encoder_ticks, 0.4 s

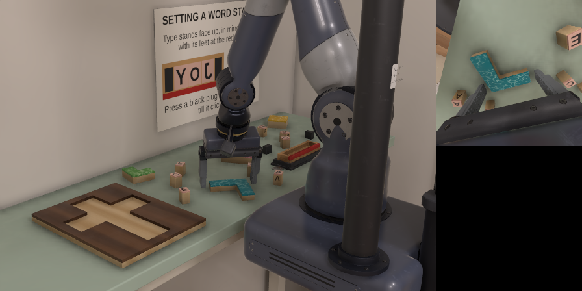R joints -7 29 130 -46 15 87, 351 -3 23, 21 -16 -96, 58 81 0, 100. Torso joints 494. Camera -434 845 496, 66 -68 -32, -72 -70 1
1964,2376,3522,1526,2216,3036,100,494

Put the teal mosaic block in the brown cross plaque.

1964,2378,3522,1519,2215,3041,76,494
